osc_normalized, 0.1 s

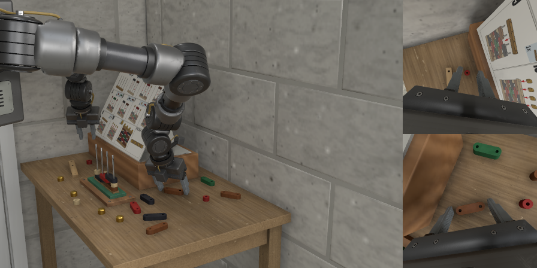R 591 -250 17, 47 8 -88, 16 -99 0, 79. L 659 179 108, 38 27 -88, 57 -82 0, 34. Camera -582 -1118 589, 81 53 -26, 54 -84 -1

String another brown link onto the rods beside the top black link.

[0.002, -0.001, -0.001, 0.005, 0.005, 0.000, 0.04, 0.000, 0.000, 0.000, 0.000, 0.000, 0.000, 0.39]
